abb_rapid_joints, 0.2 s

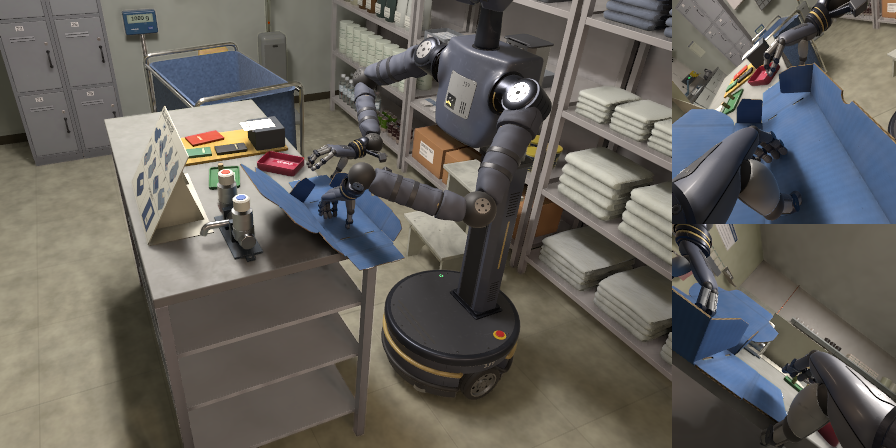R joints 35 60 -88 121 -56 -64 112, 484 -192 874, 74 11 -67, 66 9 74, 84, tips 15 -3 125, 21 96 127, 4 98 125, -13 97 122, -28 97 106. L joints 44 26 -44 86 71 -76 -43, 543 75 867, 1 -1 -100, -17 99 -1, 56, tips 15 -13 124, 20 -84 125, 4 -85 125, -13 -86 122, -28 -88 109. Torso joints 707. Base. Camera 1153 1306 1748, -36 -75 -55, -91 42 2
T_ROB_R: MoveAbsJ [34.6,59.8,-88.2,121.4,-56.1,-63.6,112.4], vmax, fine, tool0;
T_ROB_R: g_MoveTo 84.2;
T_ROB_R: Set_thumb [15.4,-2.6,124.9];
T_ROB_R: Set_index [20.9,95.6,127.1];
T_ROB_R: Set_middle [3.9,97.5,125.4];
T_ROB_R: Set_ring [-12.5,96.9,121.7];
T_ROB_R: Set_little [-27.5,96.6,106.3];
T_ROB_L: MoveAbsJ [43.7,25.8,-43.5,86.4,71.5,-75.9,-42.6], vmax, fine, tool0;
T_ROB_L: g_MoveTo 56.2;
T_ROB_L: Set_thumb [15.2,-13.0,123.8];
T_ROB_L: Set_index [20.4,-83.6,125.5];
T_ROB_L: Set_middle [3.9,-84.8,125.1];
T_ROB_L: Set_ring [-12.5,-85.6,121.9];
T_ROB_L: Set_little [-27.6,-87.8,109.1];
Set_torso [706.9];
Set_base [0.0,0.0,0.0];

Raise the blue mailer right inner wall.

T_ROB_R: MoveAbsJ [36.4,59.6,-86.7,121.2,-52.8,-61.8,110.7], vmax, fine, tool0;
T_ROB_R: g_MoveTo 82.8;
T_ROB_R: Set_thumb [15.4,-2.4,123.9];
T_ROB_R: Set_index [21.1,100.3,125.2];
T_ROB_R: Set_middle [3.9,95.3,125.4];
T_ROB_R: Set_ring [-12.6,96.6,121.7];
T_ROB_R: Set_little [-27.8,97.5,106.7];
T_ROB_L: MoveAbsJ [43.0,25.8,-43.8,85.6,71.3,-75.4,-43.4], vmax, fine, tool0;
T_ROB_L: g_MoveTo 60.2;
T_ROB_L: Set_thumb [15.2,-9.2,124.2];
T_ROB_L: Set_index [20.8,-84.5,125.6];
T_ROB_L: Set_middle [3.9,-85.1,125.3];
T_ROB_L: Set_ring [-12.5,-85.8,121.9];
T_ROB_L: Set_little [-27.5,-87.7,108.7];
